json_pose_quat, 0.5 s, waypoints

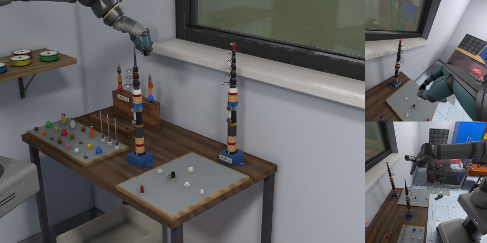R 544 -198 381, 40 -7 -91, -17 -99 1, 2, tips 13 28 105, 13 50 106, 6 37 57. Base. Camera -677 -905 748, 83 41 -38, 43 -90 -2
{"arm": {"position": [0.544, -0.198, 0.381], "rotation": [0.021, 0.975, -0.082, 0.206], "gripper": 0.002, "thumb": [0.013, 0.028, 0.105], "index": [0.013, 0.050, 0.106], "middle": [0.006, 0.037, 0.057]}, "base": [0.000, 0.000, 0.000]}

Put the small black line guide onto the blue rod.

{"arm": {"position": [0.577, -0.130, 0.407], "rotation": [0.021, 0.974, -0.088, 0.207], "gripper": 0.000, "thumb": [0.013, 0.035, 0.103], "index": [0.014, 0.043, 0.104]}}
